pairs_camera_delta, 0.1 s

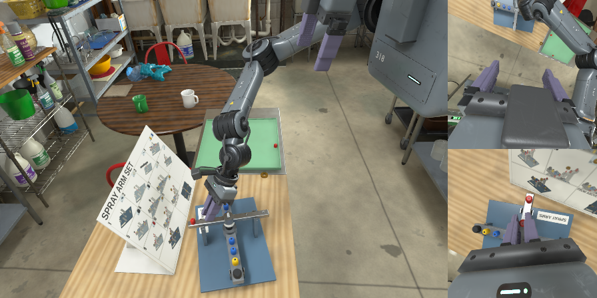R -46 193 863, -37 85 38, -46 -52 72, 14. L 181 -199 593, -9 70 71, -14 -71 69, 94. Base. Camera 1687, -8 -77 -63

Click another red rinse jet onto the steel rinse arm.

R: position x=+1 y=+1 z=+2 grip=-14 | L: position x=+0 y=+0 z=+0
